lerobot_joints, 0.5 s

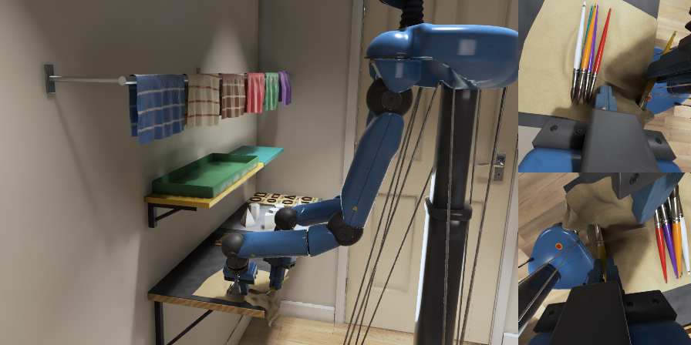R joints -44 7 82 -1 -81 -29, 387 80 783, 11 8 -99, 95 -29 8, 10. L joints 5 8 74 31 -86 -99, 476 134 778, 0 -51 -86, -100 2 -1, 0. Torso joints 738. Base. Camera 106 1441 1468, 24 -95 -22, -97 -25 2
{"right_j1.pos": -44.4, "right_j2.pos": 6.7, "right_j3.pos": 82.3, "right_j4.pos": -1.0, "right_j5.pos": -81.2, "right_j6.pos": -28.6, "right_grip.pos": 11, "left_j1.pos": 4.6, "left_j2.pos": 8.3, "left_j3.pos": 74.1, "left_j4.pos": 30.7, "left_j5.pos": -86.2, "left_j6.pos": -99.2, "left_grip.pos": 0, "t1.pos": 737.7, "forward.pos": 0.0, "left.pos": 0.0, "turn_left.pos": 0.0}

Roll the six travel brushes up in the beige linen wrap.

{"right_j1.pos": -44.1, "right_j2.pos": 7.1, "right_j3.pos": 81.9, "right_j4.pos": -0.7, "right_j5.pos": -81.2, "right_j6.pos": -30.5, "right_grip.pos": 0, "left_j1.pos": 4.6, "left_j2.pos": 8.5, "left_j3.pos": 73.3, "left_j4.pos": 30.6, "left_j5.pos": -85.6, "left_j6.pos": -99.4, "left_grip.pos": 0, "t1.pos": 737.3, "forward.pos": 0.0, "left.pos": 0.0, "turn_left.pos": 0.0}
